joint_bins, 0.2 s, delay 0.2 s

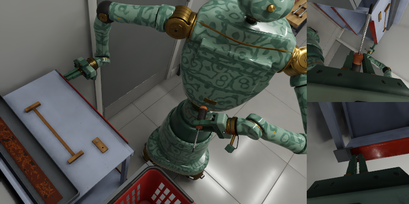R joints 3 84 -87 84 -29 -108 -147, 243 -672 910, 90 -44 0, 44 90 -2, 8. L joints 58 37 -69 126 92 -61 97, 334 -35 1036, -4 -80 -60, 7 -60 80, 26. Torso joints 379. Base. Camera 870 -167 1838, -58 -7 -81, -31 94 14

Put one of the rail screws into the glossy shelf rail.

128 128 128 127 127 129 128 0 128 128 128 128 128 128 128 0 128 128 128 128
